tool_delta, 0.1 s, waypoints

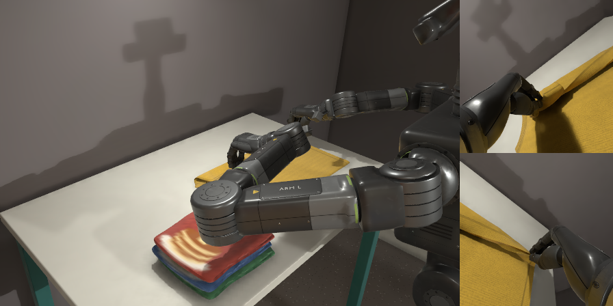R 226 592 1229, -24 94 24, -67 -34 66, 0, tips 16 39 125, 22 52 126, 6 49 126, -12 47 122, -27 49 110. L 47 571 982, -27 93 26, 66 38 -65, 0, tips 15 -40 125, 21 -53 126, 3 -47 125, -12 -47 122, -28 -49 109. Base. Camera 629, 1 48 88, 100 -3 0

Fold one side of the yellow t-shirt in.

R501495507502500500501t504538479i497476488m499489494r500500500l500500500 L501531511503501500500t505461478i499523489m502511493r500500500l500499500 B500500500
